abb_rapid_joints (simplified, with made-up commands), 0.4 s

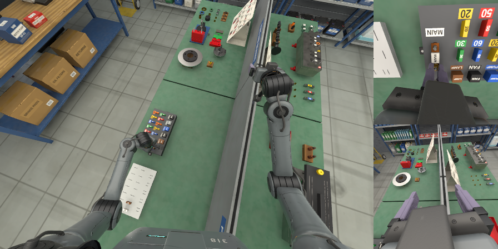R joints 25 21 -11 105 0 -70 21, 684 -314 511, 85 -19 -49, -16 -98 9, 94. L joints -2 10 -2 84 -53 -77 118, 382 242 80, 0 -1 -100, 89 -45 0, 12. Torso joints 716. Base. Camera 216 3 973, 36 2 -93, 6 -100 0
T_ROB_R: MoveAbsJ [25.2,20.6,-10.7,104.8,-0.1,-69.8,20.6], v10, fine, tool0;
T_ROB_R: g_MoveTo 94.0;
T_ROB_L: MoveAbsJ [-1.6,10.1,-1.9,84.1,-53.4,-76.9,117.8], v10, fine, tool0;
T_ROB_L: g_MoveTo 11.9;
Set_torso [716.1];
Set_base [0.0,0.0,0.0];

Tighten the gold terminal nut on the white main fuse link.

T_ROB_L: MoveAbsJ [5.3,21.0,-16.6,80.9,-66.6,-66.0,91.0], v150, fine, tool0;
T_ROB_L: g_MoveTo 0.0;
Set_base [-0.1,0.1,0.0];
